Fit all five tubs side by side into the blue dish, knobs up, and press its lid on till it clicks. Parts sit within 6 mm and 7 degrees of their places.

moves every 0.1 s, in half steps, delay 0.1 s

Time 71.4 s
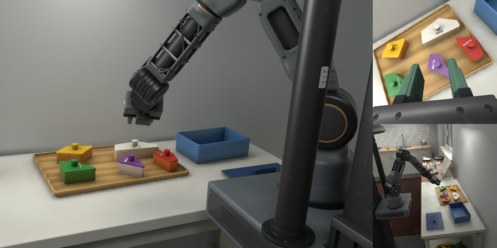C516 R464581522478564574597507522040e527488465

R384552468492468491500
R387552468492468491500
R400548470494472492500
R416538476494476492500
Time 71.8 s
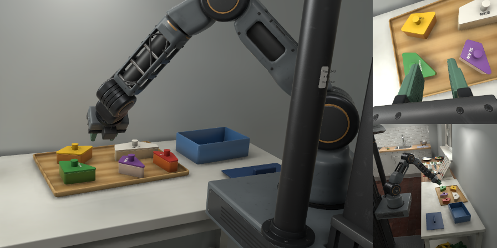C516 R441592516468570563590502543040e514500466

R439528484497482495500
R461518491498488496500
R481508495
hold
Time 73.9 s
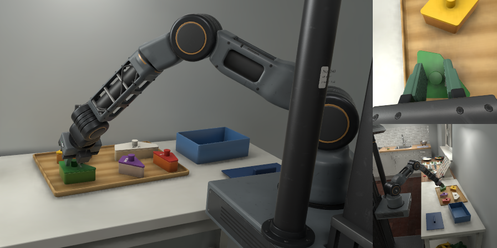C516 R426609519464573557584500554025e505517470

R500500500500502500494
R500500500
R500500500500500500494
hold
hold
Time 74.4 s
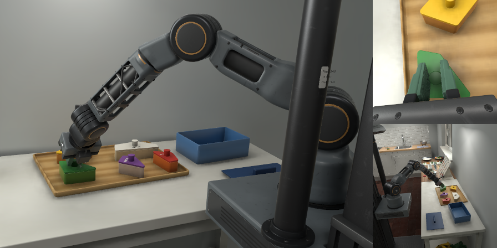C516 R426609519464573558585500553020e505517470

hold
R500478500
R502452501
R503422503
R509412508500504500500
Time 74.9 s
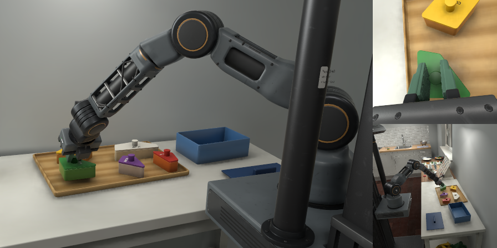C516 R426603519464573558585500553020e507512470

R531422525500516500500
R556446545500530500500
R574474561500538500500
R582492567500542500500
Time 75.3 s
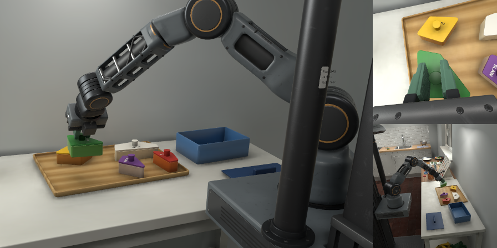C516 R434589526472573562591500541020e514503471

R588500569500544500500
R588502569501546498500
R591502569501546498500
R591502569500546500500
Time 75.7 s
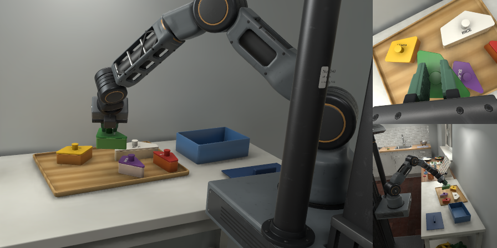C516 R453589540494573568600500510020e517502477

R593502570500546500500
R594502571501548498500
R594504571501548498500
R596502573500550500500
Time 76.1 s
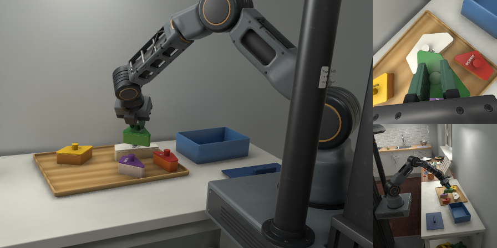C516 R472589555517573566597500476020e521503484

R598502572500550500500
R598502572500550500500
R597504571500550500500
R594502569501548498500
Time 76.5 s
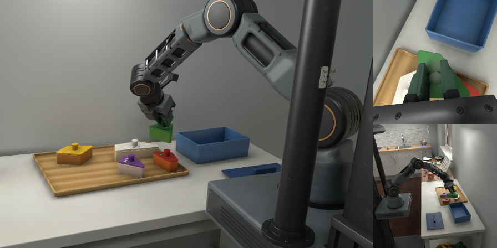C516 R490590568536574557585500447020e524506492

R580502557501540498500
R560500544500530500500
R535498526502518501500
R520500516500510500500
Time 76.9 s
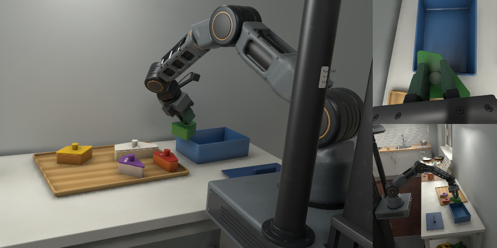C516 R508591581552573543564500423020e529512502

R512500510501508498500
R511500509500508500500
R509500505
hold
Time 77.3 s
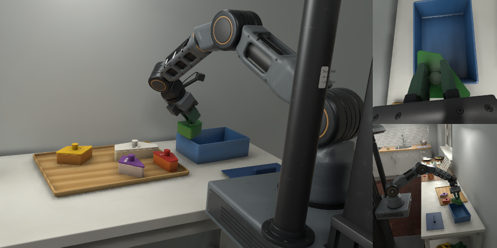C516 R511591583555573540560500420020e529514504

R500498500
hold
R500498503
R505500519
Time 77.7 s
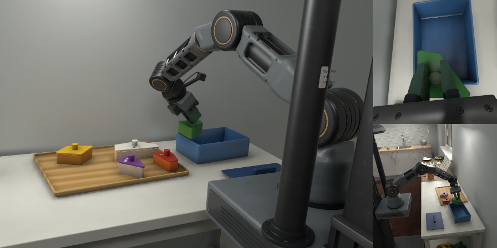C516 R511591583555573540560500420020e529514504

R511502537
R511520537
R505536522
R501544508
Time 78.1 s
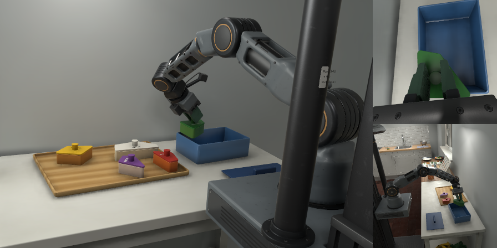C516 R513595589555573540559500420020e529520507

R500544503
R498546499
R496546499
R494542501
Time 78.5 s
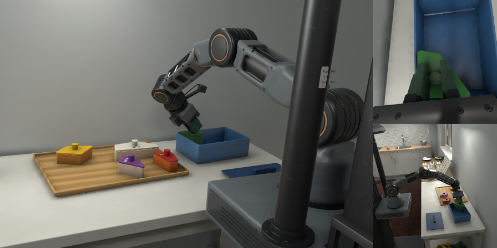C516 R513605590555573540560500420020e528527509

R496536502
R498522499
hold
hold
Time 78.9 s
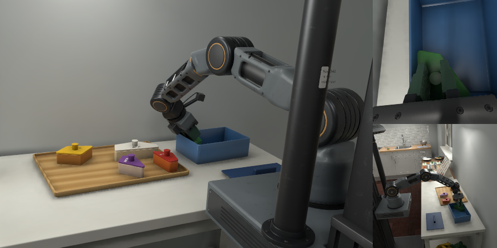C516 R512609590555573541560500420020e527530510

R500502500
R500500500
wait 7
R500500500500500500510
R500500500500500500508
hold
hold
hold
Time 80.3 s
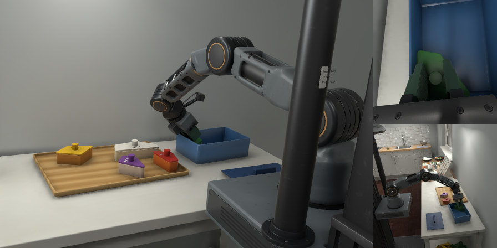C516 R512609590555573541560500420030e527530510

hold
hold
hold
R500478500
R498456499
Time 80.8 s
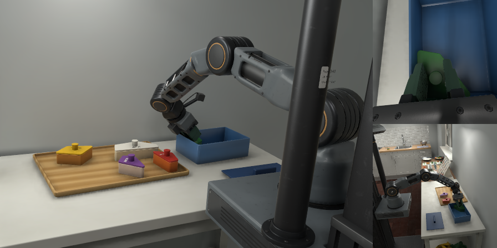C516 R512609590555573540560500420028e527530510

R492432491500496500500
R482428478500492500512
R464446455500482500500
R448476434500474500500
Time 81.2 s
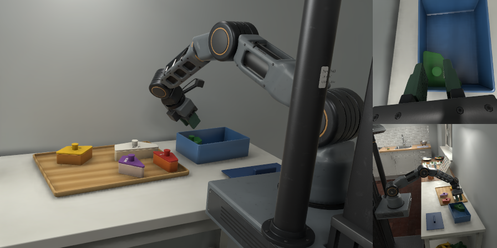C516 R508595585552573544565500424028e528517504

R439496422500468500500
R435500419500466500500
R434502416500466500500
R432502416500466500500
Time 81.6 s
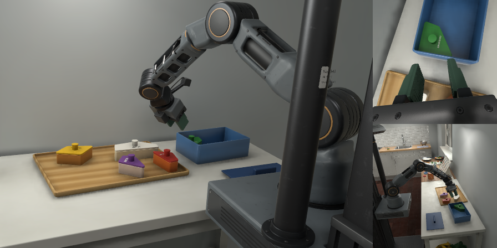C516 R497594571541573554579500439040e525509496

R431502413500466500500
R431502413498466499500
R430502409498464499500
R427502409500462500500
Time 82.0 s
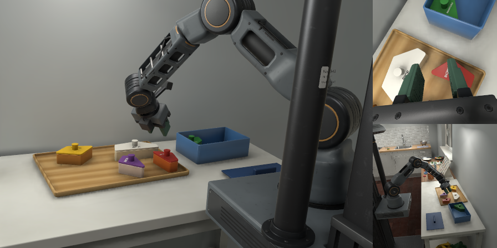C516 R480595550525573564593500464040e520502483

R431504413499464502500
R439502422499470502500
R456502443500478500500
R471502463500484500500
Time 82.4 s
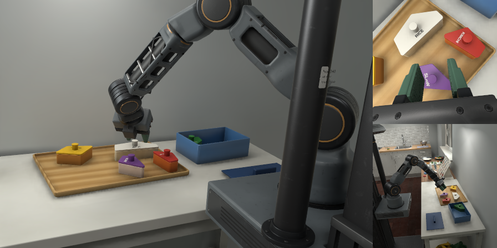C516 R467595534510573568599500486040e517500474

R482500480500490500500
R489500486499494502500
R494500492
hold
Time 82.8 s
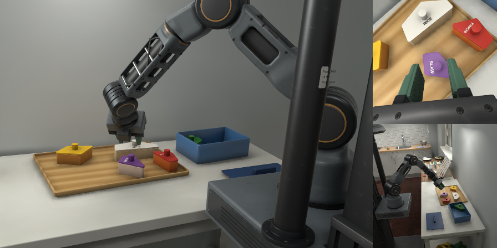C516 R464595531506573568600500491040e517500472

hold
hold
R501514511
R504530521
R506546528
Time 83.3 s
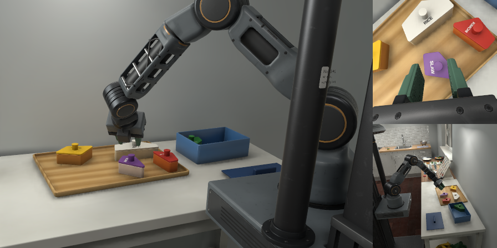C516 R464598533506573568600500491040e516502474

R503550525500498500495
R503550515
R502540507
R502522501
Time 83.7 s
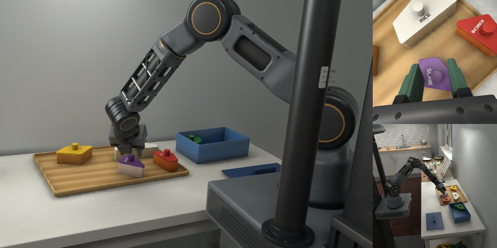C516 R465607536506573568600500491039e513507477

hold
hold
R500500500500500500494
hold
